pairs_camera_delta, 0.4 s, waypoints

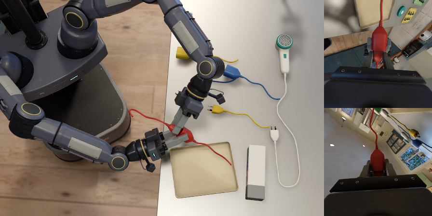R 68 82 1317, 93 -36 -5, -13 -47 87, 39. L 43 61 1302, -46 81 36, 12 46 -88, 29. Camera 1401, -4 -37 -93

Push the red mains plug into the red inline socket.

R: position x=-5 y=-3 z=-6 rotation rx=+0.2 ry=+0.6 rz=-0.8 grip=-10 | L: position x=-9 y=-6 z=-11 rotation rx=-0.1 ry=+0.6 rz=-0.5 grip=-29
